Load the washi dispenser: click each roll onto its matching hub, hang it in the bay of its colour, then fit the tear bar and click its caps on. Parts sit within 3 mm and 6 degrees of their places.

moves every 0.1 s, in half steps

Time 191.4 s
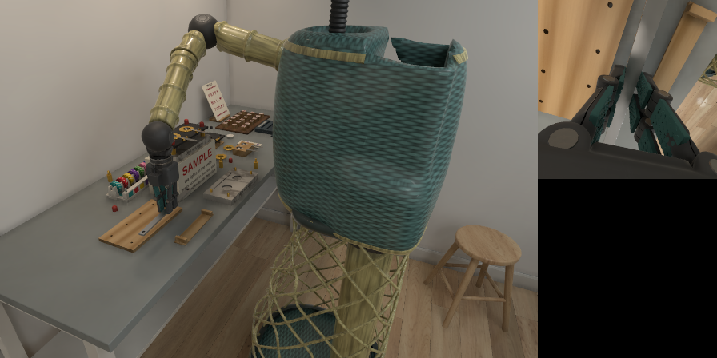C529 R419657484501600500595499468017e443542588

R392490505500496503500e493516490
R392494513500494503500e493518490
R394492524499494502500e495518496
R396492533500496500500e497516500
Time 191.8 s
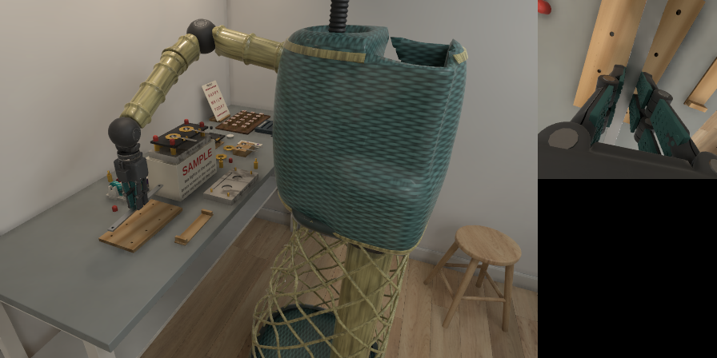C529 R395656487501600500596499472017e441546586

R403492548502496501500e500518507
R415492559500496503500e504516518
R429492574e510510530
R445492586e518504543
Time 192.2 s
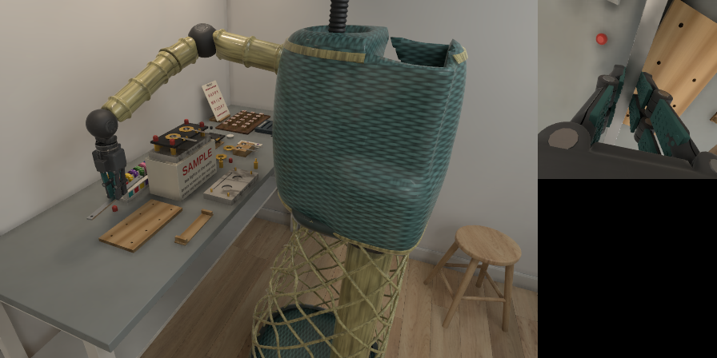C529 R376654500501600500597499474017e442549590

R464492597e524498552
R479492603502502501500e531496562
R495494605502504501500e534494565
R509496606500504500500e541490569
